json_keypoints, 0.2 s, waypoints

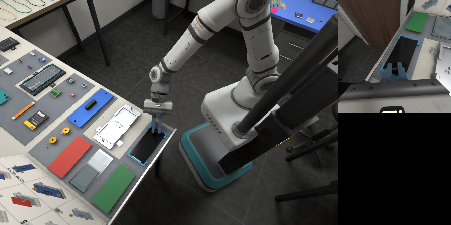R 74 509 32, -62 37 -69, 52 86 0, 15. Base. Camera -217 654 700, 44 -30 -85, -46 -88 7
{"arm": {"points": [147.6, 464.4, 115.4, 64.5, 494.1, 32.3, 82.8, 524.5, 32.4]}, "base": [0.0, 0.0, 0.000]}

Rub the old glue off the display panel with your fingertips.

{"arm": {"points": [144.3, 450.7, 116.5, 66.0, 490.9, 33.3, 86.2, 516.9, 33.4]}, "base": [0.1, 0.0, 0.000]}
